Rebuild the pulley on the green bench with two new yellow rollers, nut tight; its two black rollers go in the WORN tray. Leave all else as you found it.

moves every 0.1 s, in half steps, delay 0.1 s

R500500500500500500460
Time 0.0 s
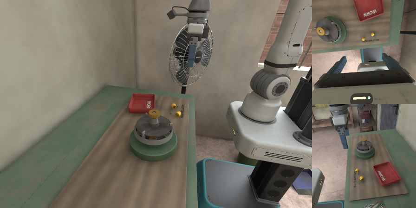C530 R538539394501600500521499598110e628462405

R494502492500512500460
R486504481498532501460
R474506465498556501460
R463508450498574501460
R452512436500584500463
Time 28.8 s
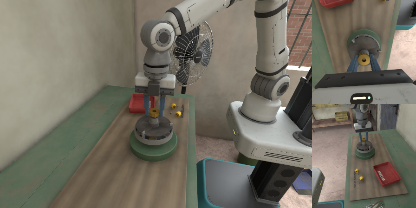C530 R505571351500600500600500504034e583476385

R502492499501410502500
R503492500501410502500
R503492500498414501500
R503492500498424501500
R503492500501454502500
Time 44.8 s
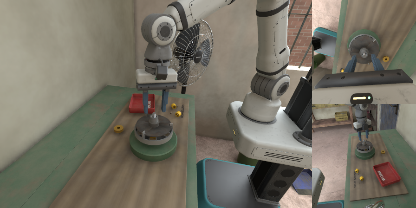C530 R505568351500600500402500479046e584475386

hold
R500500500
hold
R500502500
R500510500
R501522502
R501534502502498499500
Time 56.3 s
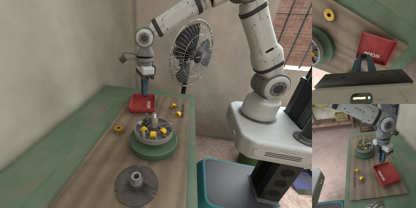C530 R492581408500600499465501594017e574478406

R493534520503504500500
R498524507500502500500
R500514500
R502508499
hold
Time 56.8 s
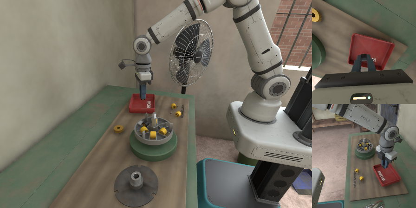C530 R491587410500600500467500594017e571481408

hold
hold
R500508497
R502520496
R502532496
R502536499
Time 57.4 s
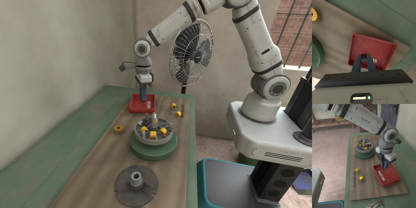C530 R491591410500600500467500594017e569482407

R502534499
R501528502
R500518500
R500510500500500500510
hold
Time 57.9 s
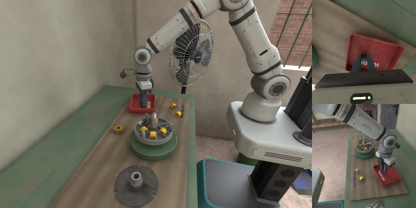C530 R491597410500600500467500594017e567484407

hold
hold
R500500500
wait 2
R500494500
R500486500
R500472500
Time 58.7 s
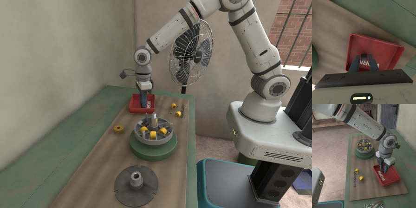C530 R491596410500600500467500594027e567484407

R506462501
R521454502500502500500
R544452502500504500500
R568458504500506500500
R586468505500506500500
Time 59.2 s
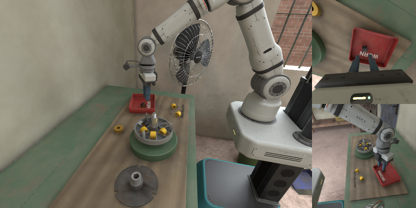C530 R499585410500600500469500595027e577476407

R595480506500508500500
R596488505500508500500
R595498506502506499500
R588506507502506499500
R566518505499506498500
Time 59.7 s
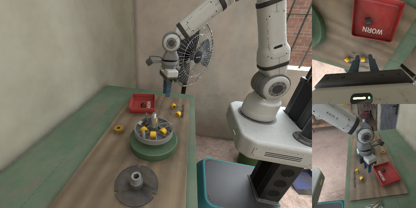C530 R521583411499600500474499597027e593468407

R542526503499506498500
R520528500
R507522500
R500516500
hold
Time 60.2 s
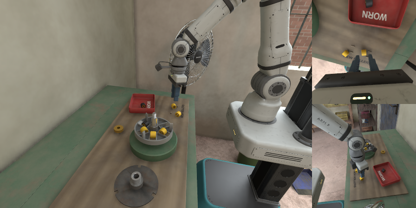C530 R529589412500600500477500597027e598467407

R500504500
hold
hold
hold
R500506500500502500500
R502516499500504500500
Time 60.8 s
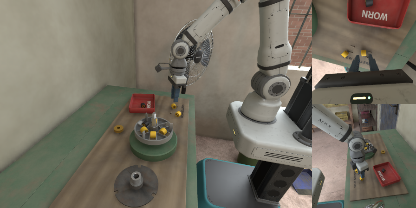C530 R529590412500600500477500597027e597467408

R502526499
R499530498
R500528500
R500524500
R500516500
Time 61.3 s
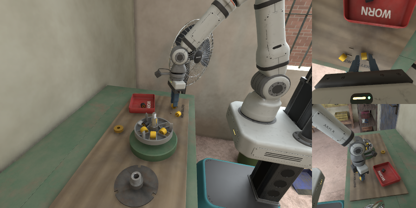C530 R529597412500600500479500598027e591469408

R500508500
hold
hold
R500500500500500500486
hold
hold
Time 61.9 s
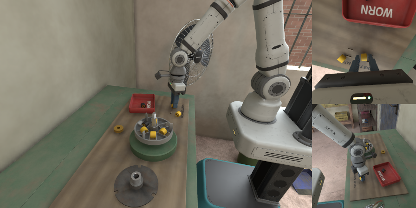C530 R529598412500600500479500598027e591470408

hold
R500500500500500500493
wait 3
R502492499
R500482497
R498468487500496500500
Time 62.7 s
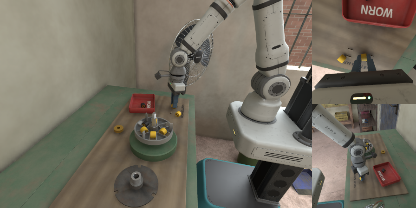C530 R529597411500600500479500598017e592469408

R491456472500492500500
R485446446500490500500
R479444426500490500500
R476446411500490500500
R474450405500488500500
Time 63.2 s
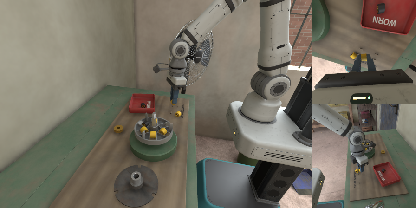C530 R525585399500600501472499596017e597467403

R472456403498488501500
R473460400497490500500
R472464399499490498500
R470468397500490500500
R472476399498488501500
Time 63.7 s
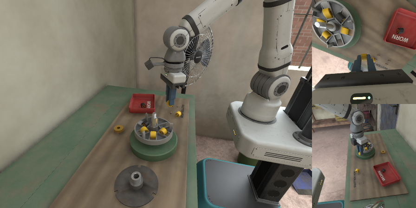C530 R519575377500600501464500593017e596468397

R475484406498488501500
R479500428499490498500
R484516449500490500500
R494524475
R498522491498498501500
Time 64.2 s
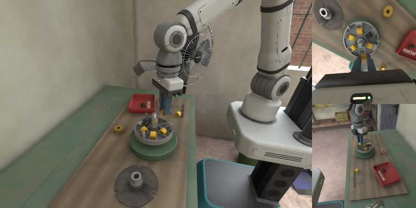C530 R513574355500600501454499589017e588473387

R500514500
R498508501
hold
hold
hold
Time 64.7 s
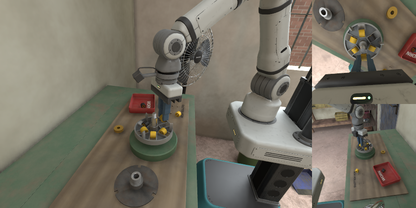C530 R512577355500600500454500589017e587473387

R500506500
R501514502500498500500
R501524502
R500528500
R500526500
R500520500
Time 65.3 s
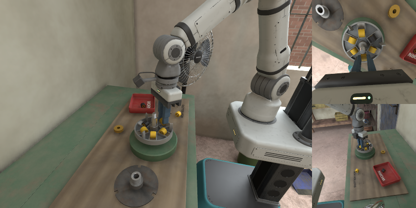C530 R512582355500600500454500589017e585474386

R500512500
R500506500
hold
hold
R500500500500500500510
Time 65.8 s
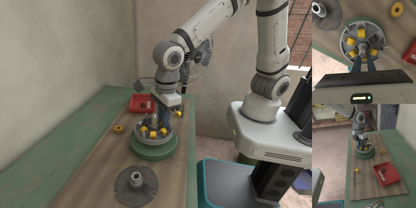C530 R512584355500600500454500589017e584475386

R500500500500500500506
hold
hold
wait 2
R502490499
R502480499
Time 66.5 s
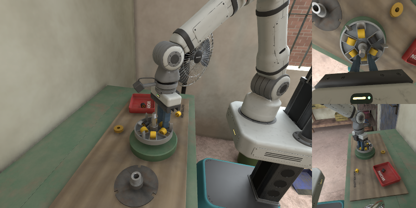C530 R512584355500600500454500589023e584475386

R500468500
R500462503500502500500
R498466507500510500500
R498474511500518500500
R492484516500528500500
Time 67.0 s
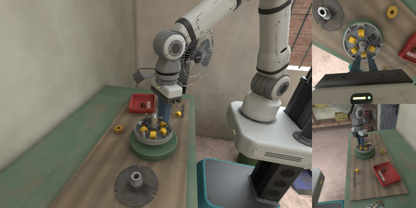C530 R512577355500600500456500590023e587473387

R487490522500538500500
R476496525500548500500
R470498523500552500500
R465498514500554500500
R461498504499556498500
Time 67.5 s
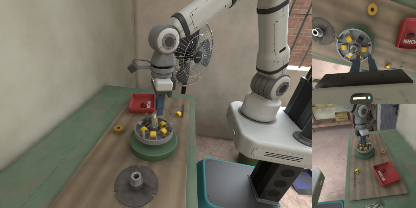C530 R507574361500600500494500600023e585474389

R462502493499556498500
R465504484500554500500
R474504479501548502500
R480504477500544500500
R487504480498534501500
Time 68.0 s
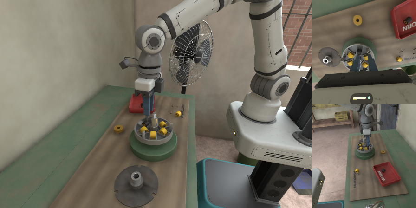C530 R499575359500600500537500593023e579477387

R494504485500526500500
R498502491
R499504496
R500504500498500501500
hold
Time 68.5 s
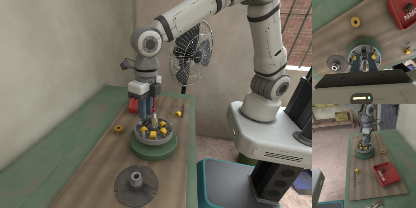C530 R497576355500600500554500584023e577479385

hold
hold
R498506501
R500514503500502500500
R500524503
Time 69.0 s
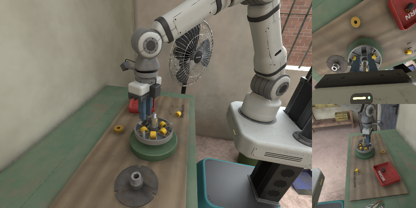C530 R497577356500600500554500584023e577479385

R500530500
R500528500
R502522499
R500514500
R500508500
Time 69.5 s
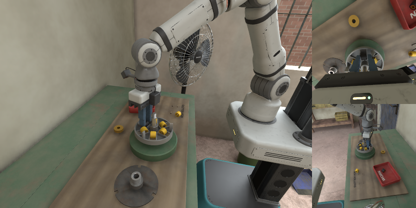C530 R497584356500600500554500584023e574481385

hold
hold
R500498500500500500490
hold
hold
R500500500500500500493
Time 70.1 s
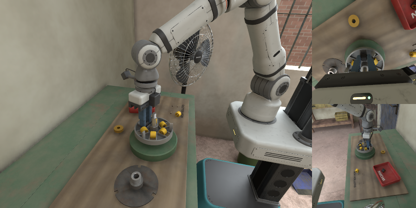C530 R497584356500600500554500584017e574481385

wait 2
R500490500
R502476499
R502454499
R500440507
R496442538
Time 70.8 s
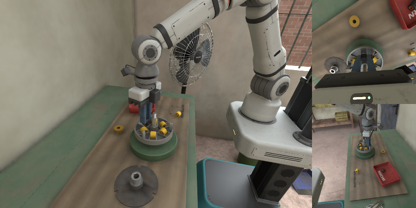C530 R497579356500600500554500584017e576480385

R492456573
R490476597502502499500
R491492604
R490504607502502499500
R492510609500502500500
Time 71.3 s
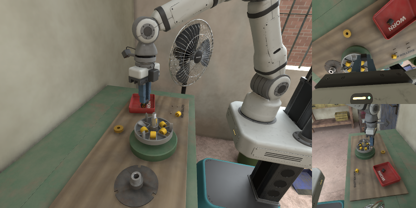C530 R496570373500600500555500583017e579476393

R489514608
R490518607501504502500
R490522607
R491526604
R492530599502502499500
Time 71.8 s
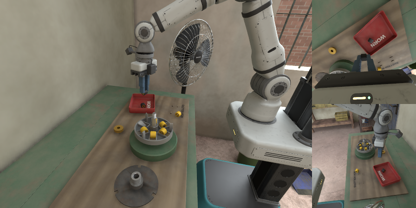C530 R493574401500600500557500582017e578476404

R492536589
R493538568500502500500
R496538545501504502500
R498532521
R500524507
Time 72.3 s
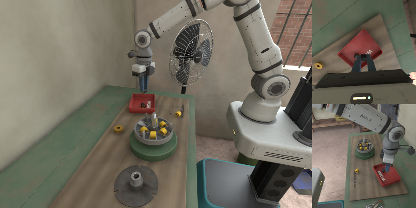C530 R492583421500600500559500581017e573480412

R500514500
R502508499
hold
hold
hold
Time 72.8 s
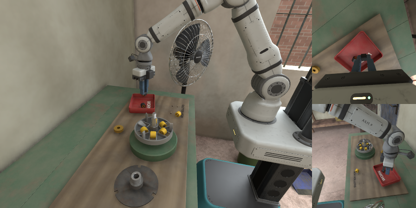C530 R492587422500600500559500581017e571481412

R498508497
R495518496
R495530496
R499536498
R502536499
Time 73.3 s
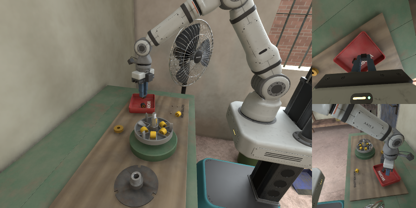C530 R491592421500600500559500581017e568483412

R500528500
R500518500
R500510500500500500510
hold
hold
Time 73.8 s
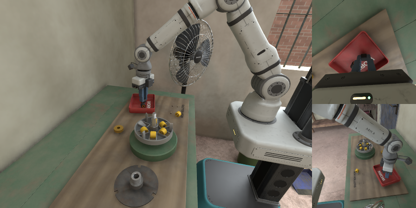C530 R491597421500600500559500581017e566484412

hold
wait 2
R500492500
R500484500
R500472500
R503464498
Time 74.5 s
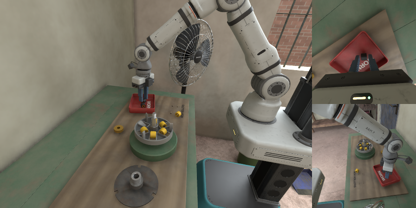C530 R491595421500600500559500581027e568483412

R519454488
R538450477
R560456463500502500500
R576466451
R585476446499502498500
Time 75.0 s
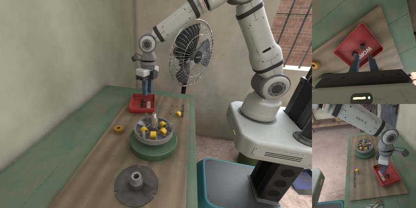C530 R500584415500600501560500580027e580475409

R586482445499502498500
R586492445
R588498444500502500500
R583506448500504500500
R576514451
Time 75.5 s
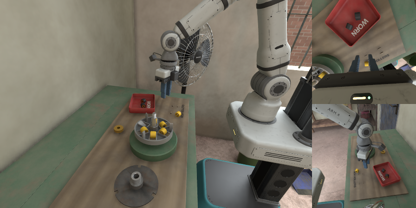C530 R522581401499600501561500579027e598467404

R557524462499502498500
R538530477
R517530490499502498500
R505524496
R500516500
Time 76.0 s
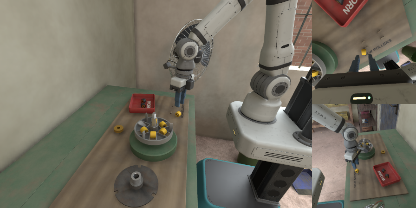C530 R532587394500600500563500578027e601466402

R500508500
hold
hold
hold
R500508500500498500500
R500518500
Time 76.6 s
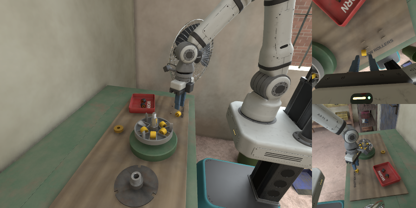C530 R532589394500600500563500578027e599467402

R500528500500498500500
R500530500
R500530500
R500524500
R500516500
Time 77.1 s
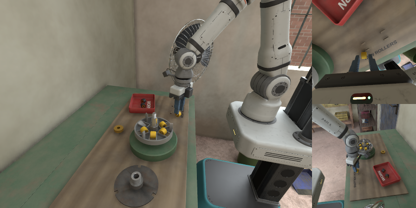C530 R532596394500600500562500579027e593469401

R500508500
hold
hold
R500500500500500500486
hold
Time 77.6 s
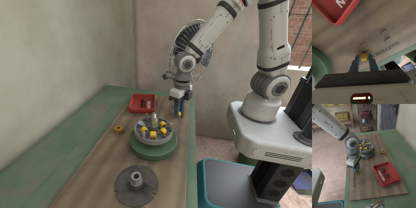C530 R532598394500600500562500579027e593469401

hold
hold
R500498500500500500493
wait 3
R500492500
R500484500
R494468492498498501500
